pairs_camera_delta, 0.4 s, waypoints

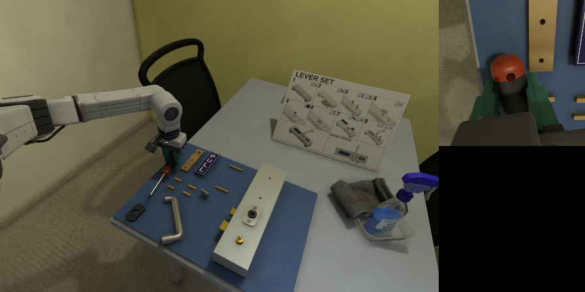R -165 49 864, -4 72 69, 94 27 -22, 34. Base. Camera 1415, 6 -76 -65

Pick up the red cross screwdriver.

position x=+53 y=-10 z=-61 rotation rx=+17.7 ry=-26.7 rz=-22.8 grip=-33 | base forward=+0 left=+0 turn_left=+0.0
